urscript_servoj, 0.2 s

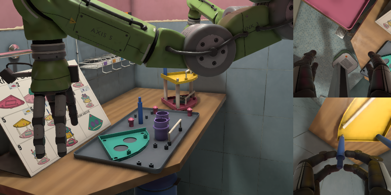R joints 29 20 60 32 38 -117 -50, 605 -489 236, 24 -16 -96, 49 87 -2, 14, tips 18 -18 131, 18 13 131, -18 10 130, -18 -12 130. L joints 46 -35 92 59 115 155 -156, 330 450 197, 0 0 -100, 71 -70 0, 126, tips 18 74 147, 18 -74 147, -18 -74 147, -18 74 147. Torso joints 764. Base. Camera -141 731 409, 63 -73 -27, -77 -64 -4
servoj([0.4981, 0.3545, 1.0397, 0.5606, 0.6647, -2.0449, -0.8801]) # right
rq_move(226) # right
set_thumb([0.018, -0.018, 0.131]) # right
set_index([0.018, 0.013, 0.131]) # right
set_middle([-0.018, 0.010, 0.130]) # right
set_ring([-0.018, -0.012, 0.130]) # right
servoj([0.7996, -0.6186, 1.6065, 1.0268, 1.9997, 2.6973, -2.7186]) # left
rq_move(0) # left
set_thumb([0.018, 0.074, 0.147]) # left
set_index([0.018, -0.074, 0.147]) # left
set_middle([-0.018, -0.074, 0.147]) # left
set_ring([-0.018, 0.074, 0.147]) # left
set_torso([0.764])
set_base([0.000, 0.000, 0.0000])

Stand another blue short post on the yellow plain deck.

servoj([0.4965, 0.3465, 1.0402, 0.5675, 0.6589, -2.0378, -0.8821]) # right
rq_move(255) # right
set_thumb([0.018, -0.016, 0.130]) # right
set_index([0.018, 0.010, 0.130]) # right
set_middle([-0.018, 0.011, 0.130]) # right
set_ring([-0.018, -0.013, 0.130]) # right
servoj([0.7989, -0.6184, 1.6062, 1.0265, 1.9989, 2.6968, -2.7180]) # left
